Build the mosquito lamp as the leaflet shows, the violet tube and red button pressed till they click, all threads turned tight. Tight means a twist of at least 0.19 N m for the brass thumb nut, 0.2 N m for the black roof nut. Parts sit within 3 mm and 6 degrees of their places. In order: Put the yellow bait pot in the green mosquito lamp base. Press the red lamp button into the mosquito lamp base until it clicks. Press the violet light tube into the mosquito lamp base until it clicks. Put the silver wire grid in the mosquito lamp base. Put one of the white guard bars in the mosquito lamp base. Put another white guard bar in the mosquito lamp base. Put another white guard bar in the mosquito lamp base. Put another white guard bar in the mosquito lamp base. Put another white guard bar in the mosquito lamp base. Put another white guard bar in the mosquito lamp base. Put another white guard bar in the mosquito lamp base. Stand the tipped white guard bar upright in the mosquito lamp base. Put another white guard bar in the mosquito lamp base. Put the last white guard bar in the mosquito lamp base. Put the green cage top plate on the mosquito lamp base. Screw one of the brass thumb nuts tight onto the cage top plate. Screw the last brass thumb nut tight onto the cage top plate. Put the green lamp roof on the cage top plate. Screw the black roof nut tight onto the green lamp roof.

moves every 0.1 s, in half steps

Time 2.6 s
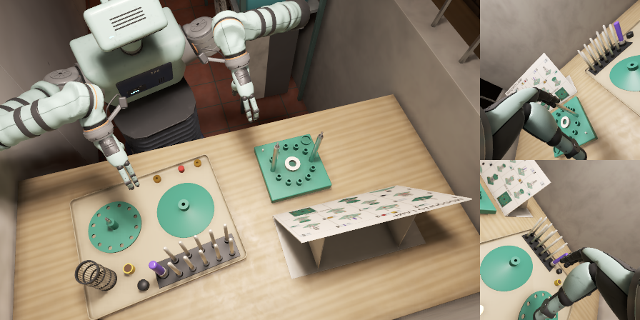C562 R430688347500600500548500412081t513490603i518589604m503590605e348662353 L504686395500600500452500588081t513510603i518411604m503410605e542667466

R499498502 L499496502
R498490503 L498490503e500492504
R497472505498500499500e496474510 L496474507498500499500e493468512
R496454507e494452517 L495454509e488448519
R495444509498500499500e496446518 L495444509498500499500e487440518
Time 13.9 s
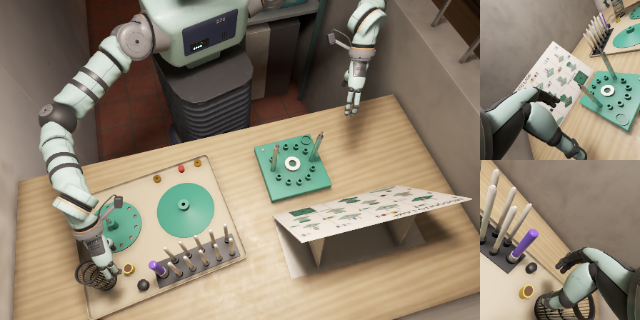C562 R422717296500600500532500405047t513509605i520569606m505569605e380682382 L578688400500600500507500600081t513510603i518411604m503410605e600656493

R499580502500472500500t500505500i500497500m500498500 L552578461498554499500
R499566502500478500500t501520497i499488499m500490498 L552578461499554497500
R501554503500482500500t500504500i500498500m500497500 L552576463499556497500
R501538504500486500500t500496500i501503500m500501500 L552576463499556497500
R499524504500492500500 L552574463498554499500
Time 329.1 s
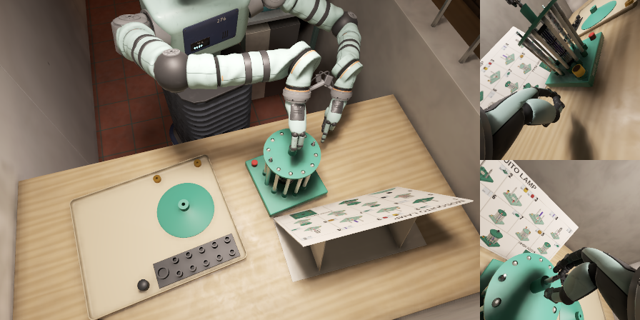C562 R536683366497600498495498400031t513517605i520560605m506561606e464640386 L574733407500600500519500598000t528434580i524407602m504466554e594706499

R459460508501472498500
R440500512503456499500i500502500
R426532511502446501500
R421550514502442501500e392568440
R419556518502440501500m499500500
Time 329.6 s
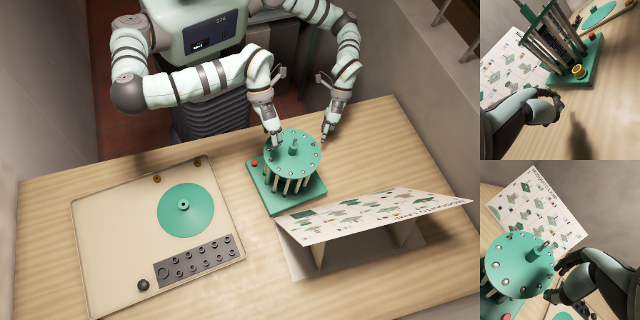C562 R519688370499600498540498408035t513516605i520563605m506563606e441645373 L574733407500600500519500598000t528434580i524407602m504466554e594706499

R419558518502440501500
R419558518502440501500
R417560517502440501500
R417560517502438501500
R419558518504438501500
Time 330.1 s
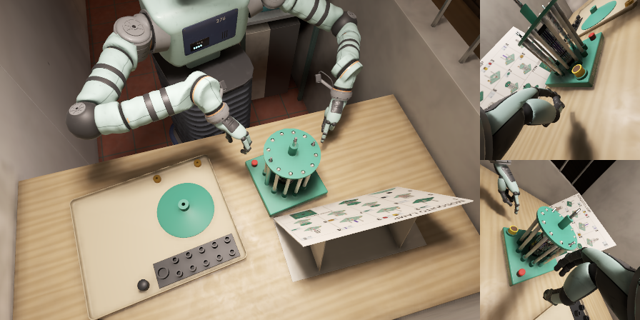C562 R497705374500600498584499445035t513515605i520563605m505563606e409665369 L574733407500600500519500598000t528434580i524407602m504466554e594706499

R419558518504440501500
R419558518502440501500
R419560518502438501500
R419560518504440501500
R424558515504442501500
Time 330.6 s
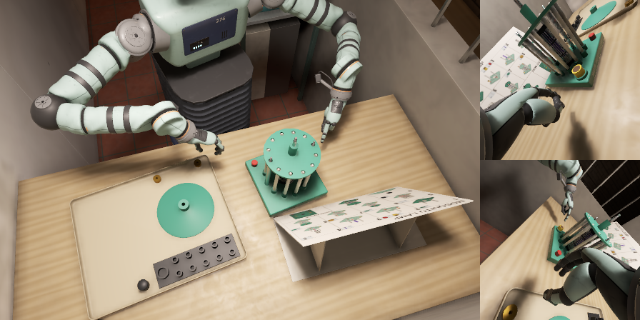C562 R475721379500600499600500499035t513515605i520563605m505563606e381671380 L574733407500600500519500598000t528434580i524407602m504466554e594706499

R431558513502446501500
R449558511502460501500
R468554507502476501500
R483544507500488500500
R492530504
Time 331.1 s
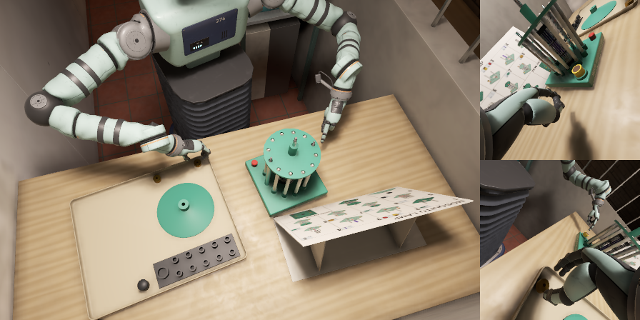C562 R465736381500600500597500526035t513515605i520563605m505563606e374675386 L574733407500600500519500598000t528434580i524407602m504466554e594706499

R497514503499498502500
hold
hold
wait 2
R502498501
R504498501
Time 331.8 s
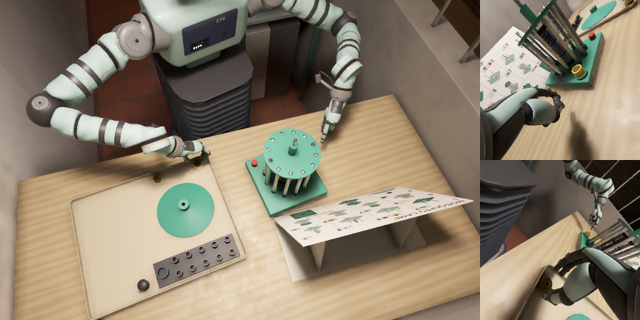C562 R465737381499600500596501527035t513515605i520563605m505563606e374676385 L574733407500600500519500598000t528434580i524407602m504466554e594706499

hold
hold
hold
R501514504 L483480500500502500500
R501530503501500498500 L462466499
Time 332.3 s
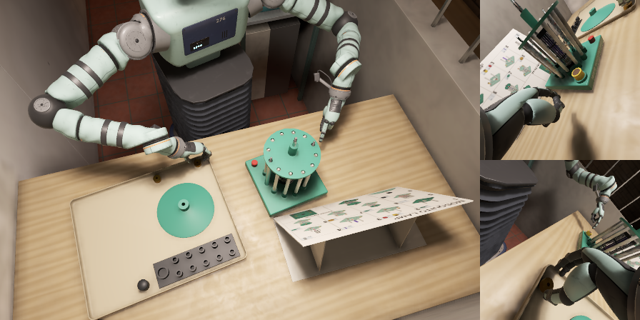C562 R466739381500600500596500527035t513515605i520563605m505563606e375677385 L571730406500600500520500598000t528434580i524407602m504466554e594705498

R499532502 L437474496500506500500
R499524502 L415490495500508500500
R499512502 L404498495500508500500
L406502496502508501500e482522451
L422510497501508503500
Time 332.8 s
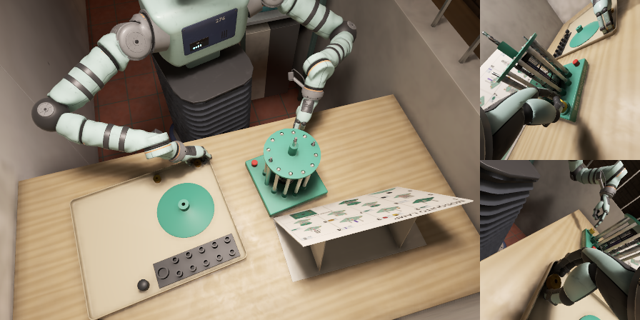C562 R466744381501600500596499527034t513515605i520563605m505562605e375681385 L548729405501600501527499596000t528434580i524407602m504466554e592707488

Rm501502500 L442520496499506502500
L469530487
L491534478500502500500
L502528484
Rm500503501 L501518496
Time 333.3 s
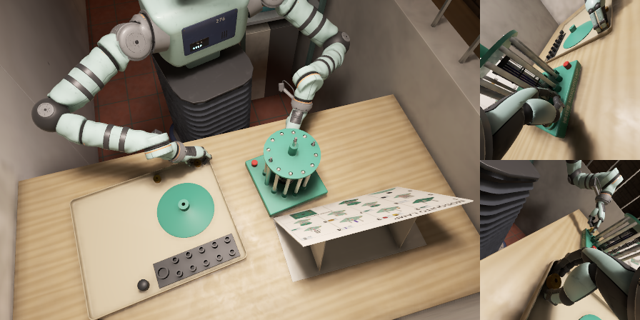C562 R466744381500600500596499527034t513515605i520563605m506562605e375681385 L543738401500600501529499596000t528434580i524407602m504466554e587713483

L501514504
Rm500504501 L502514507
L504514508
L505518510
L504518508i501503501
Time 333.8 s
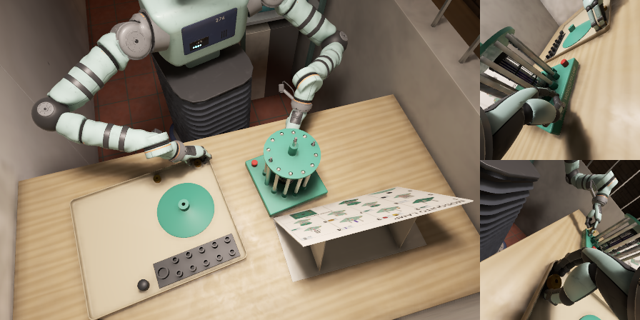C562 R466744381500600500596499527035t513515605i520563605m505563605e375681385 L543740402499600498529502596000t528434580i524402599m504466554e586716486

L502518505i501504502
Rm501504500
L501514503i500508504
Li500509504
Li500510505
Rt500504499i500497500m500499500 Li500511505
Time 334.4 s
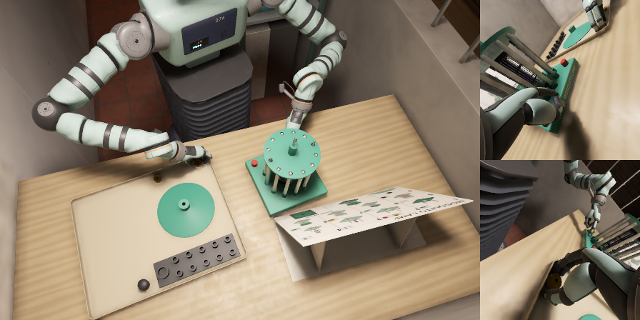C562 R466744381500600500596499527035t513516605i520563605m506563605e375681385 L543741403499600497529503596000t528434580i525400598m504466554e586716488

Rt500506499i500495500m500496500 Li500512505
Ri500495500m500495500 Li500512505
Rt500504500i500495500m500495500 Li500514506
Ri500495500m500495500 Li500515506
Rt500503500i500495500m500495500 Li500516506
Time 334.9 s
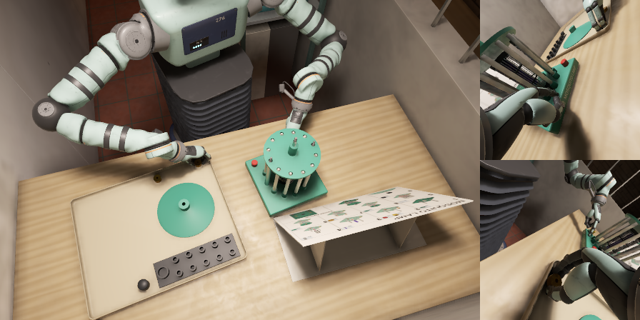C562 R466744381500600500596500527022t513522604i520555605m506557605e375681385 L543741402499600497529504596000t528434580i525401599m504466554e586716488

Rt499503500i500495500m500495500 Li499517506
Rt499499500i500494500m499500500 Li499518506
Rt500501500i499499500m500499500 Li499519506
Rt501506499i499499499m500497499 Li499519506
R500492500t501508499i499499499 Li499520506
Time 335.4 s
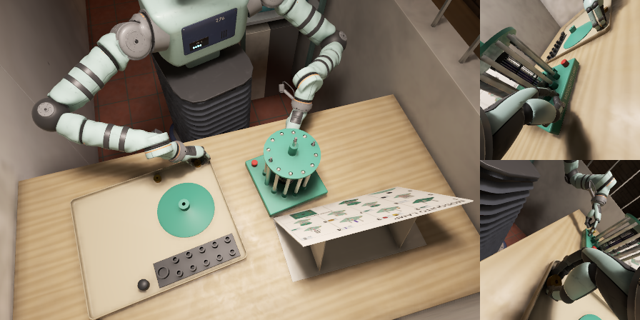C562 R466744381500600500596500527019t513522605i520552605m506555605e375681385 L543741402499600496529504596000t528434580i525402599m504466554e586716487

R502470501t501505499m500498499 Li499521506
R504442501t500505499m500497499 Li499522506
R513416500500502500500 Li499523506
R523402500500506500500 Li498524506
R539398499500508500500t500506498i500497499 Li498525506
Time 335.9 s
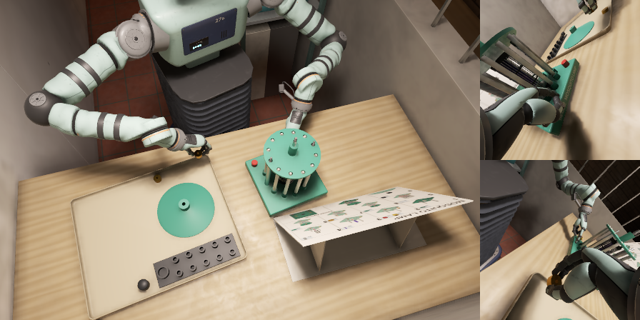C562 R469725381500600500597500524018t513523605i520552605m506555605e376673384 L543740402498600496528504596000t528434580i525403600m504466554e586716487

R552402498500512500500t500507498m499496499
R566410494500516500500 Li498526506
R579420494500516500500t500508498i499496499m500495498
R587430493500518500500 Li498526506
R592438493498522499500 Li498527506
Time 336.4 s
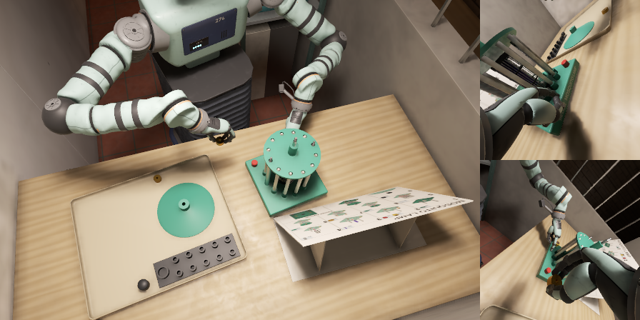C562 R490703378500600500600500508017t513523604i520551605m506554605e392668374 L543740402498600496529504596000t528434580i525404600m504466554e586716487

R596440494498522499500
R596440494498522499500 Li498528506
R594442492498522499500
R594442492499522497500 Li498529506
R596442492499522497500 Li498530506
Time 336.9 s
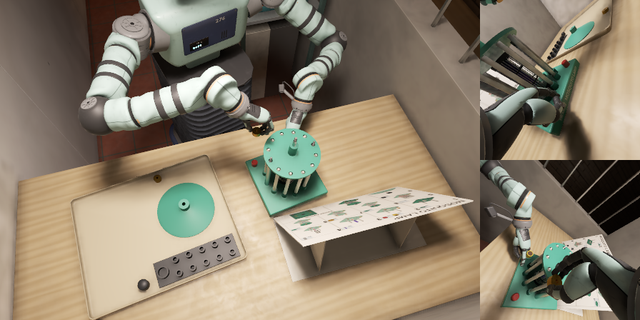C562 R516687376500600500599500487017t513523604i520551605m506554605e419659368 L543740402498600496528504596000t528434580i525404600m504466554e586716487

R596442492498522499500 Li497530506
R594444492498522499500 Li497531506
R596448492499522497500 Li497531506
R597462490499522497500 Li497532506
R595482490498522499500
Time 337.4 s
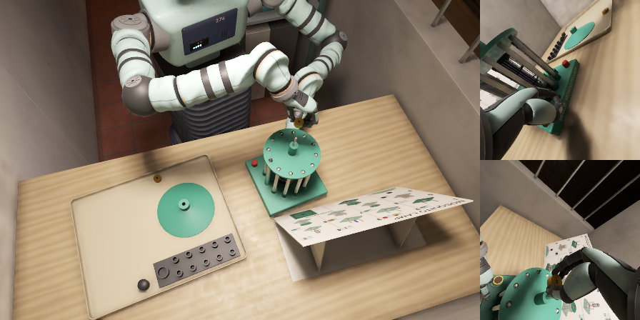C562 R542674374499600500594501467017t513523604i520551605m506554605e447648374 L543740402498600496528504596000t528434580i525406602m504466554e586716487

R579520493499520497500
R558556493499514497500 Li496531504
R532570494499508497500
R512570496
R501554496t499506499i500498500 Li496531504
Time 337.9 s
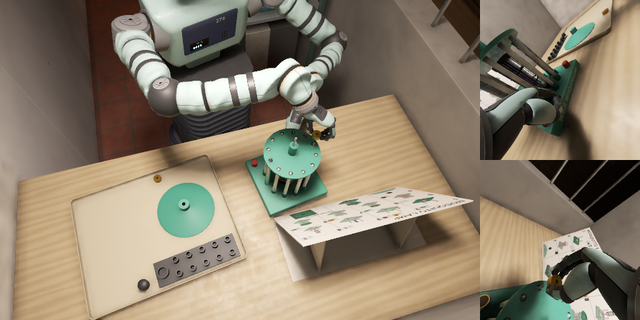C562 R553689373500600499591500458017t513523604i520552605m506554605e459654378 L543740402498600496529505596000t528434580i524407602m504466554e586716487

R500536500500500500500t499505499m499497499
R500518500
hold
hold
hold
hold
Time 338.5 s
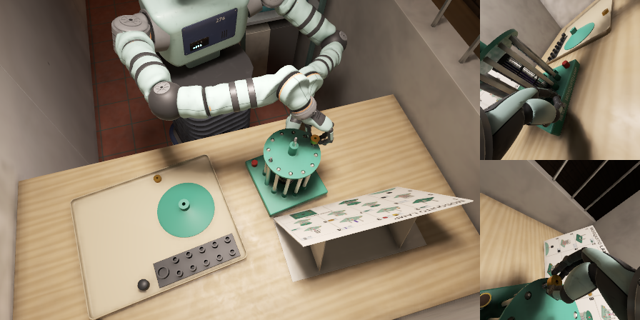C562 R553692372500600499591500458017t513523604i520551606m505555605e459657377 L543740402498600496529505596000t528434580i524408602m504466554e586716487

hold
R500500500 Li497529503
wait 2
R500498500
Li497528503
hold
R502500501
R503502503
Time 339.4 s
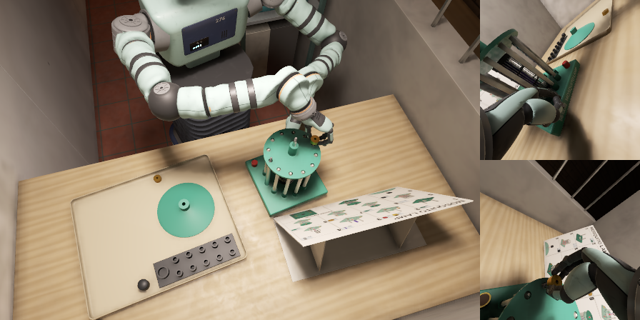C562 R553693372500600499591500458017t513523604i520551606m505555605e459657377 L543740402498600496529505596000t528434580i524409602m504466554e586716487

R503504503
R503508503 Li497527504
R501512503500508500500
R500512500500524500500
R500512500500542500500
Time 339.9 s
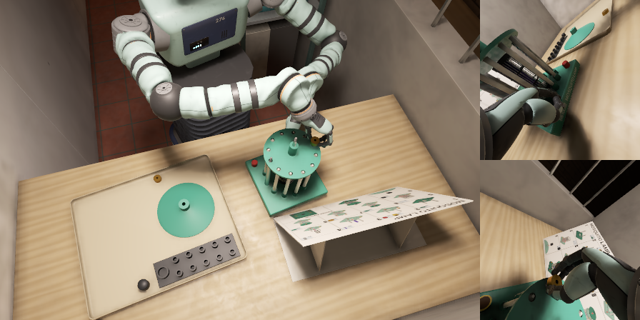C562 R554695373500600500587500451017t513523604i520551606m505555605e460657378 L543740402498600496529505596000t528434580i524408602m504466554e586716487

R500512500500562500500
R500508500500574500500e537462533 Li497527504
R500502500500576500500t500507498m501496499e549464541
R500500500497574501500t500506499
R500498500497566501500t501507499i499498499
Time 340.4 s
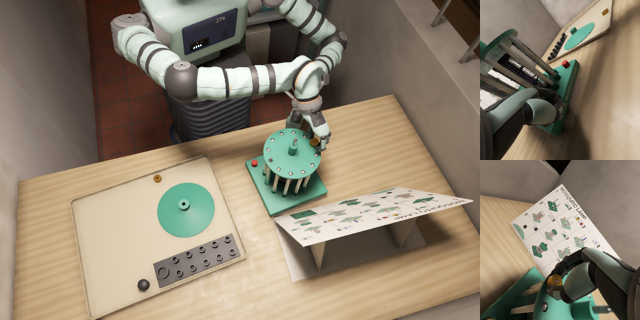C562 R554697373499600500539500408017t512523604i520551606m506555606e470649387 L543740402498600496529505596000t528434580i524408602m504466554e586716487

R499498502500548500500i499497499m499495498
R499498502500522500500t501508498m499494498
Rt501506498
Rm500495498
Rt501504499i500498499
Rt500502500i500499500m500498500
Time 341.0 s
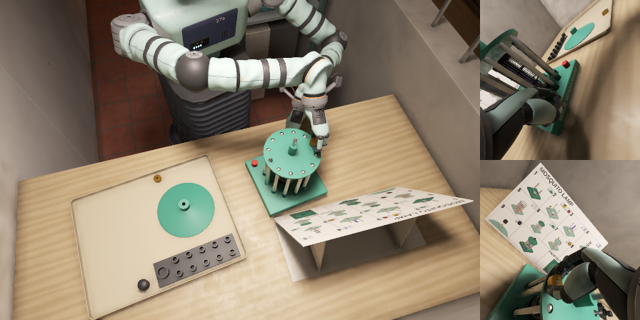C562 R554697373499600499518500402017t512524604i520552605m505555605e475648391 L543740402498600496529505596000t528434580i524408602m504466554e586716487

R497500501500502500500t500500501i499500500m500500501 Li496526504
R497498497492502497500t500499500i500501500m500501500
R495498490479500493500t500498500i500501500m500501500
R503498486477498494500t500498499i500502499m500502499
R518498485t500499500i500503500m500503500
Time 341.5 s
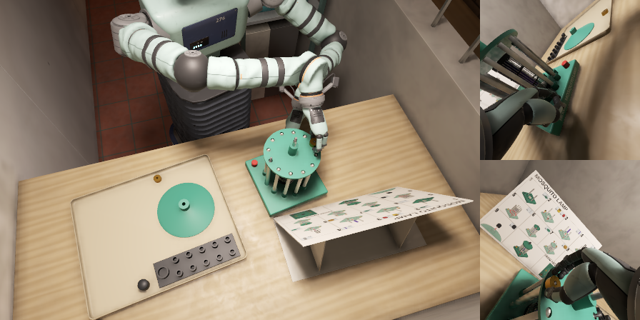C562 R554697371503599488518488402026t512517605i520553605m505557606e474647391 L543740402498600496529505596000t528434580i524408602m504466554e586717487

R525500479t500499499i500509500m500505499 L505520504510500495500
R522502468 L505520504i498527505
R505502462t501504499i500505500
R481500463m500501500
R464498476t498505499 Li496527505
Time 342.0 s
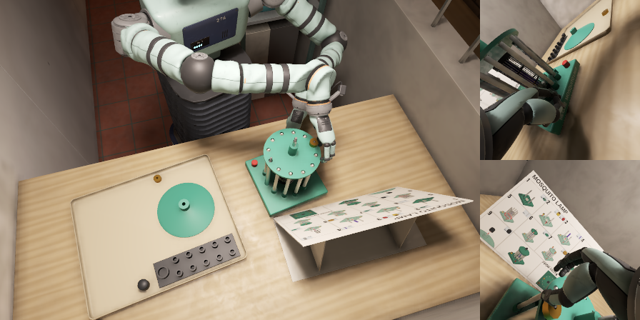C562 R557698364503599487518487402036t518514604i520562605m505562605e476650392 L543740402498600495529505596000t528434580i525407602m504466554e586717487

R455498494t494504500 Li496526505
R462498516t491499500
R481498534t492494501 Li496525504
R502500537t495493501 Li496525504
R520500528t499496501
